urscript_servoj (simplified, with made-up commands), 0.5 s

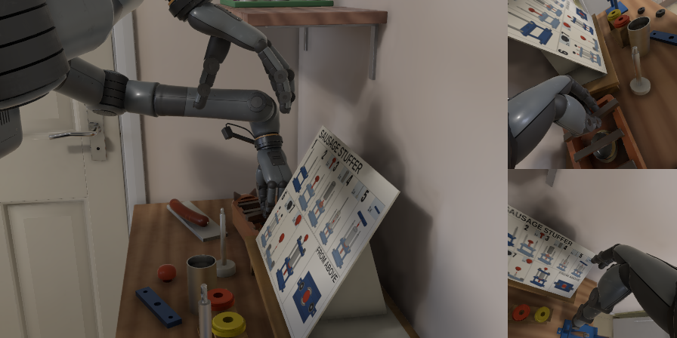R joints 86 49 -61 125 64 -98 90, 506 15 440, 0 0 -100, 100 0 0, 96, tips 17 -13 122, 29 106 123, 6 107 125, -18 107 121. L joints 16 61 -16 84 89 -74 -57, 522 426 110, -12 8 -99, -49 86 13, 8, tips 17 -33 124, 25 -58 125, 6 -58 124, -13 -55 121. Torso joints 756. Base. Camera 574 -752 588, -7 95 -31, 100 7 -1
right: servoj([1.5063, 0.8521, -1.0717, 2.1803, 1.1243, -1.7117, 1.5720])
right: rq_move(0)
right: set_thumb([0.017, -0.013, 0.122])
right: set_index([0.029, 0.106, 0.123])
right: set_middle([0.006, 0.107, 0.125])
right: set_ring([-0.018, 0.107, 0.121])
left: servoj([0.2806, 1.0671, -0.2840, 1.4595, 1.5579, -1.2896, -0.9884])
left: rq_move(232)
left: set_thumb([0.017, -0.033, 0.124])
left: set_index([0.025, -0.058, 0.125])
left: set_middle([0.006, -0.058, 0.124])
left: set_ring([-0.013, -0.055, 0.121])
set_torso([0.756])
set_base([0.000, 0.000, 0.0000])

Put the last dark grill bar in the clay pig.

right: servoj([1.5045, 0.8532, -1.0714, 2.1784, 1.1249, -1.7093, 1.5694])
left: servoj([0.3817, 1.0091, -0.3377, 1.3436, 1.5286, -1.3121, -1.0536])
left: rq_move(255)
left: set_thumb([0.018, -0.050, 0.118])
left: set_index([0.023, -0.048, 0.121])
left: set_middle([0.006, -0.056, 0.123])
left: set_ring([-0.013, -0.052, 0.120])
set_base([0.000, 0.000, 0.0005])
